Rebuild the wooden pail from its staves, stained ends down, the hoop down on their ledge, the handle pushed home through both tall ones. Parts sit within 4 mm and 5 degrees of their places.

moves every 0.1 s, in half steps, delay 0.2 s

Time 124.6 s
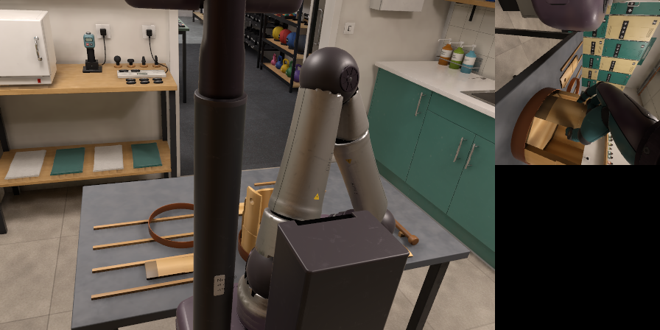C528 R537655451474560576405499468034t514514624i515580626m506545563r490543556l478541551e538543418

R500514498
R500514498
R500514500
R500514500
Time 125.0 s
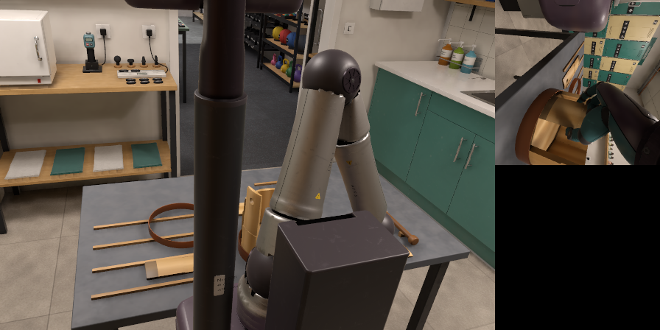C528 R537657451474560576405499468034t514514624i515580626m506545563r490543556l478541551e540545421

R500514500
R500514498
R500510498
hold
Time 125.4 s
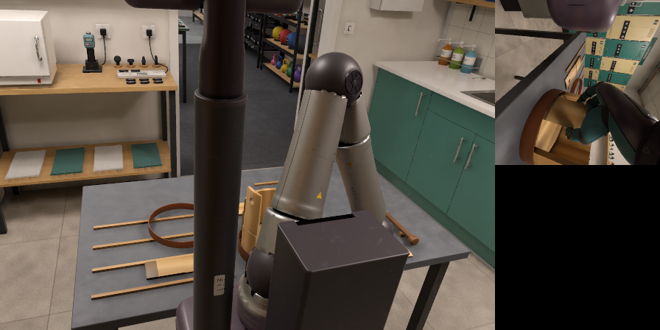C528 R537660451474560576405499468034t514514624i515580626m506545563r490543556l478541551e541546424

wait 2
Rt500511499i501488499
R500500500t500504500i500495500
Rt500499500i500501500
Rt500497500i500503500
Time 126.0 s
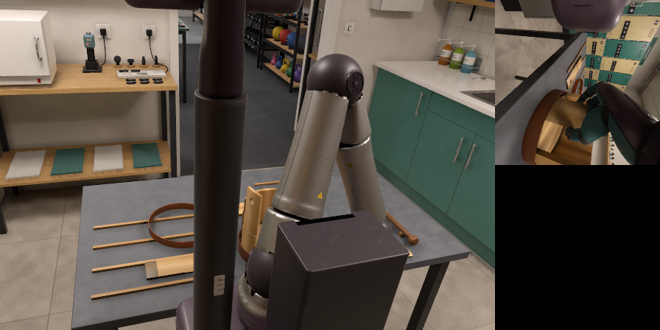C528 R537661451474560576405499468034t514513624i515580626m506545563r490543556l478541551e542547424

Rt500496500i500505500
Rt500489500i500510500m500499504r500499504l500499502
Rt501491500i501508500m500499506l501498505
Rt501494500m500500506r500498507
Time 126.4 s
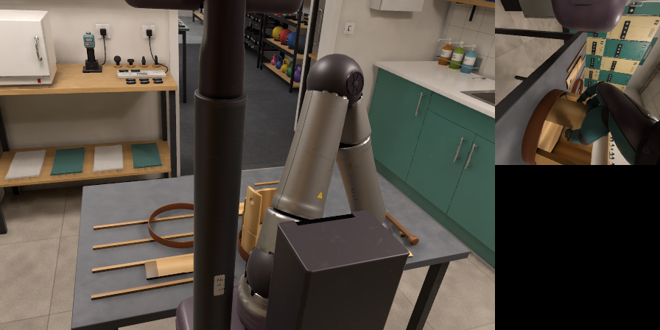C528 R537661451474560576405499468042t514508625i514587626m506545563r490542557l478541552e542547424

Rm500500506
Rm500500505r500501503l500500502
Rt500501500i500499500m500499504r500500502l500500502
Rr500500502
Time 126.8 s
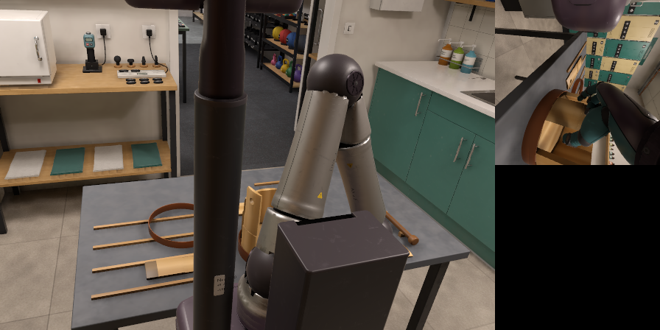C528 R537661451474560576405499468051t515502624i515591626m506544572r490541563l479539557e542547424

Rm500500501r500499502l500500502
Rm500500501
hold
R504494491500498498500t500509500i500492500r500500501
R517480475499496498500t500512500i500489500
R536470466496490493500t500511500i500489500
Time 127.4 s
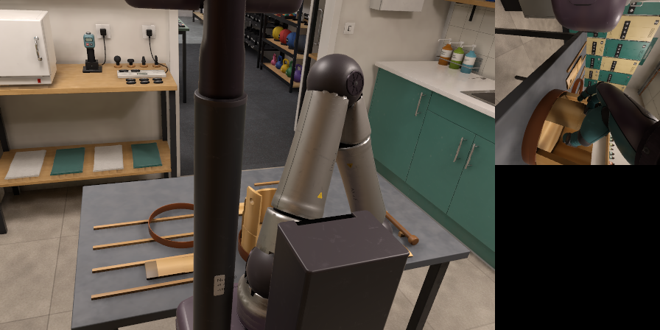C528 R538660451474560576405499468046t515505625i515589626m506543574r490540566l478539559e542547424

R560470474493480486500t500510500i500489500
R576476493488470481500t500502500i500497500
R586486512488462476500t500507499i500492499m500500498r500500498l501500498
R587492522486460476500t500502500i500497500m499500500r500499500l501500500
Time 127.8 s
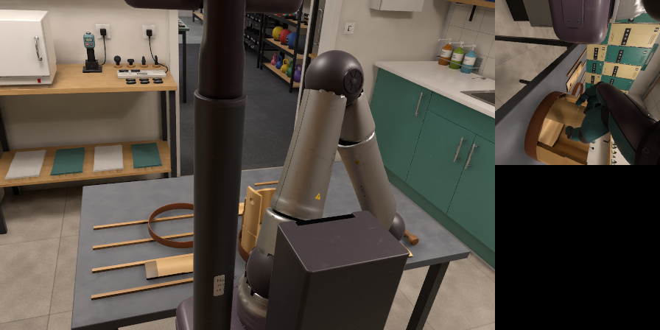C528 R545656447471564571409504459027t515517625i515576626m506543574r490540566l478539559e540544420

R586498528486460474500t500503500
R585500532486460474500t500501500i500497500m500500501r500500501l500500501
R582502535488460474500i500499500l500500501
R581502539488460474500t500501500
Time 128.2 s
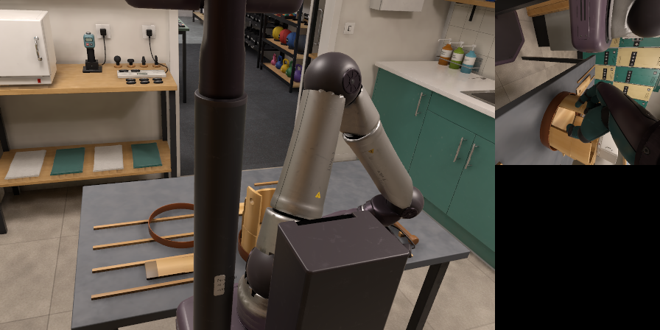C528 R559656451465573558422512439023t515520624i516572626m506543574r490540566l479539559e541547425

R577504545486460474500
R574504548486462474500
R571506553486462474500
R566506558488462474500
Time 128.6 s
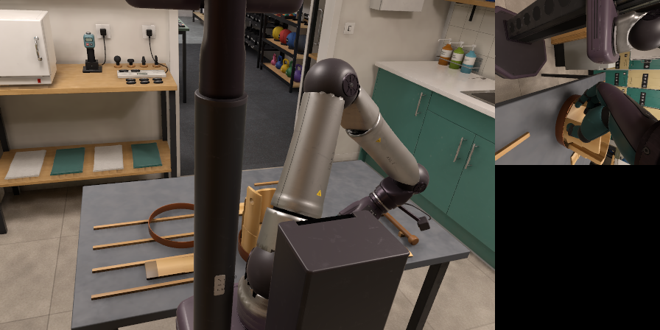C528 R573657457465582544440516422021t515521624i516572626m506543574r490540566l479539560e542552433

R563508562488460474500
R557508566488460474500
R552510569486460474500
R548510572486460474500
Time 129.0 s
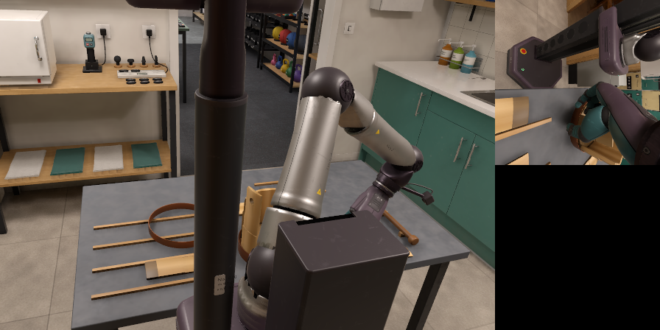C528 R584658467468590530462517409021t515521624i516572626m506543574r490540566l479539560e543558442

R543510575486460474500
R540510576488460474500
R535512579488460474500
R533514579488460474500
